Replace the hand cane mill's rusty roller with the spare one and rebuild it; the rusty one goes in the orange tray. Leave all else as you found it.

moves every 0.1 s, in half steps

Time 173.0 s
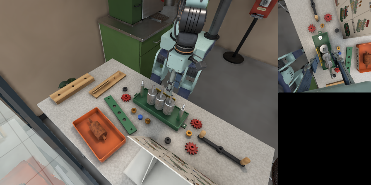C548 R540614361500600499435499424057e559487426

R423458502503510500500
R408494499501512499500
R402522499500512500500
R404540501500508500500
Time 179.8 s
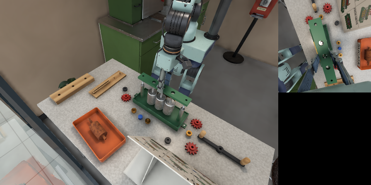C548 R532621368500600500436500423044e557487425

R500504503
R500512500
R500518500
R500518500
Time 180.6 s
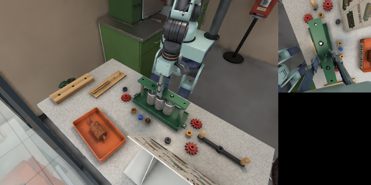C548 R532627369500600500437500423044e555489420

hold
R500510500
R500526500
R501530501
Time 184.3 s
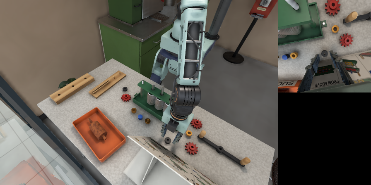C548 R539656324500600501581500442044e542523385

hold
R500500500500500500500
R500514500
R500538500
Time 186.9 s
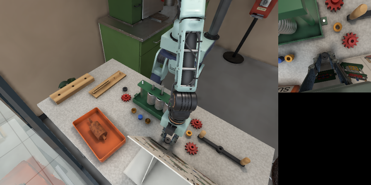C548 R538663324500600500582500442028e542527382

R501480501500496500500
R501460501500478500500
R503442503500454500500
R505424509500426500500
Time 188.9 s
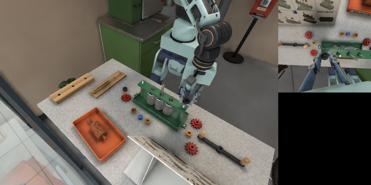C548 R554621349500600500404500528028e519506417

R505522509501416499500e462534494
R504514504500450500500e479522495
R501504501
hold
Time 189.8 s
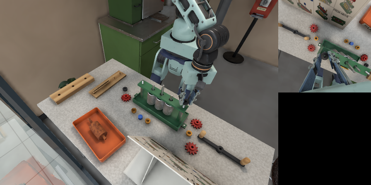C548 R554624350500600500400500497028e514511416

R499518499
R500522500
R501514499
R500504500
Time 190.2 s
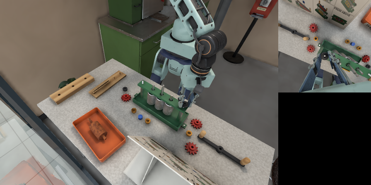C548 R554627349500600500400500497028e514512414

hold
hold
R500510500
R500518500500508500504
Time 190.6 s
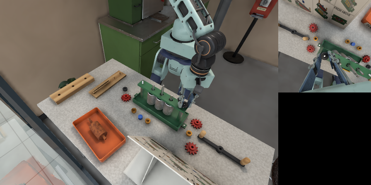C548 R554628350500600500400500497028e514513414

R500514500500548500500
R500508500500592500500
R500508500500614500500
R500506500499618499500
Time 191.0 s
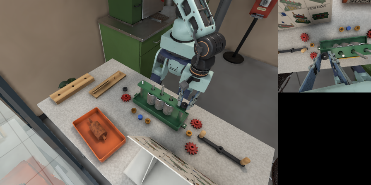C548 R554629350500600500420500561028e520508412

R500506500499616499500
R500506500500618500500
R501506499500618500500
R501506499499618499500
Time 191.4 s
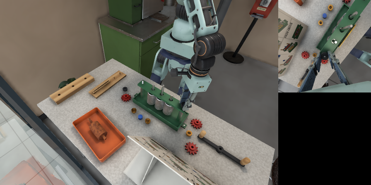C548 R554629350500600500495500600028e530502412

R501506499499618499500e539484495
R501506499499618501500
R500506497499616501500
R500506497499618499500
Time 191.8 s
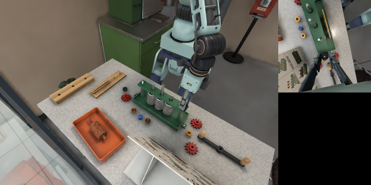C548 R554629350500600500566500575028e538499411

R500506497499618499500
R500506494499618501500
R499506496500618500500
R499506496499618499500
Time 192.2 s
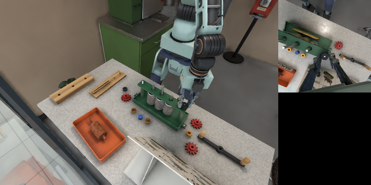C548 R554630350500600501599500486028e547496411

R499506496497618500500
R499504496499618501500
R497504494500618500500e527498494
R496504496497618500500
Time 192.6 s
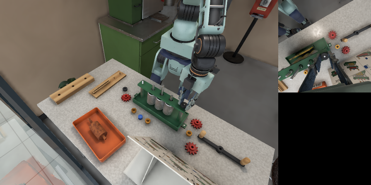C548 R555630350500600501562500421028e554495410

R496504496497618500500
R496504496499618501500
R497504497499618501500
R496504498497618500500
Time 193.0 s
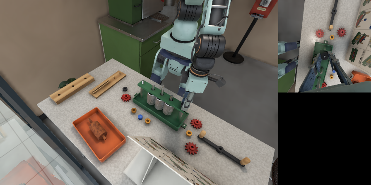C548 R555630350500600500468500405028e561495409

R496504498499618499500
R496504498500618500500
R496504498500618500500
R497504500500618500500
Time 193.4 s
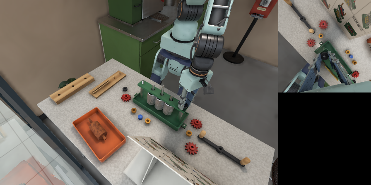C548 R554630350500600500407500463028e568495408

R497504500500618500500
R497506500500612500500e554512489
R497504500500570500500
hold
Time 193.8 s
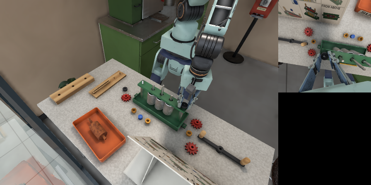C548 R554630350500600500403500526028e577496407

hold
hold
R499504499500502500512
hold
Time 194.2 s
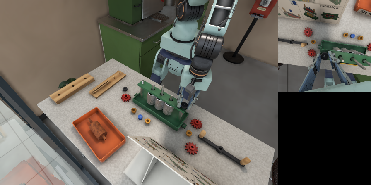C548 R554630350500600500404500526030e577497407

R500504500500500500500
hold
R500500500500474500500e511502498
R500500500500428500500
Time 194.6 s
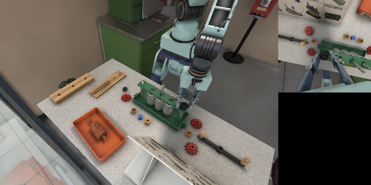C548 R554630350500600500401500511040e578497406

R500500500501394501500
R497498500501384501500
R500498500500384500500
R501500499500384500500
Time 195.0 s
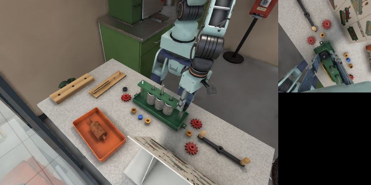C548 R554630350500600500427500432040e572496407

R500500500500384500500
R500500500500384500500
R500500500500384500500
R500500500500384500500
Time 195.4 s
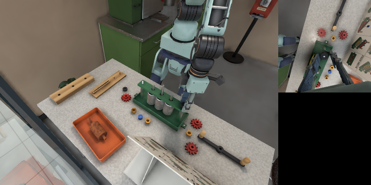C548 R554630350500600500506500400040e565495408

R500500500500384500500
R500500500500384500500
R500500500500384500500
R500502500500384500500
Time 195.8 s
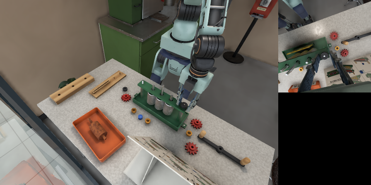C548 R554630350500600500573500432040e558495409

R500502500501384501500
R500500500501384501500
R500500500500386500500
R500500500500386500500
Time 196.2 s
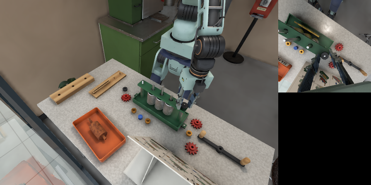C548 R554630349500600500597500524040e551496410

R500500500500384500500
R500500500500384500500
R500502500501384501500
R501502501501384501500
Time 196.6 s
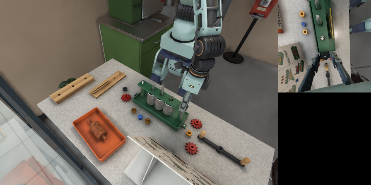C548 R554630349500600500543500590040e544497410

R500500500500384500500
R500500500500384500500
R500500500500386500500
R500502500500386500500
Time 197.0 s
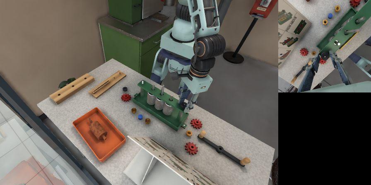C548 R554630349500600500459500591040e535500411

R500502500500384500500
R501500501501384501500
R500500500501384501500
R500502500500384500500e442536504
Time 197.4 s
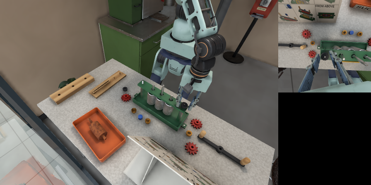C548 R555630349500600500407500537040e526505412

R500502500500412500500
R499500501500458500500
hold
hold
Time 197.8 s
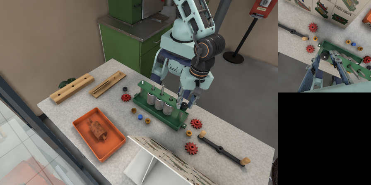C548 R554630350500600500400500497040e520509412

hold
R500500500500500500481
hold
hold
hold
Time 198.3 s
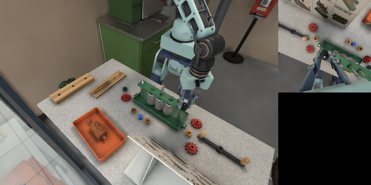C548 R554630350500600500400500497029e520508412

hold
R500500500500500500492
R500500500500526500500
R500500500500574500500
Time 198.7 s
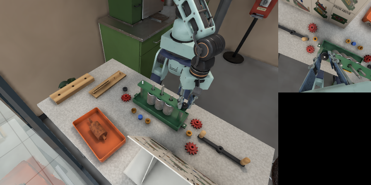C548 R554630350500600500400500504028e521508412

R500500500500606500500
R500500500499616499500
R500500500499616499500
R500500500499614499500
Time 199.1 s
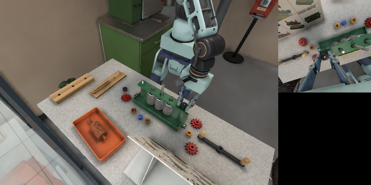C548 R554630350500600500428500569028e530503411

R501500499499616499500
R501500499499618499500
R501498499499616501500
R500498497499616501500
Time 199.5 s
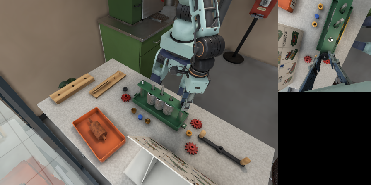C548 R554631350500600500519500598028e539499411

R500498497497614500500
R500498497497614500500
R500498497497616500500
R500498497497618500500
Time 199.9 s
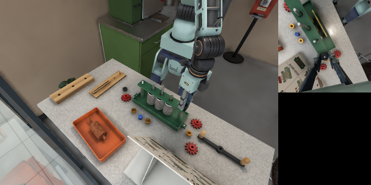C548 R554631350500600500587500549028e547497410

R499498496499616499500
R499498496500614500500
R499498496499616501500
R499498496499616501500
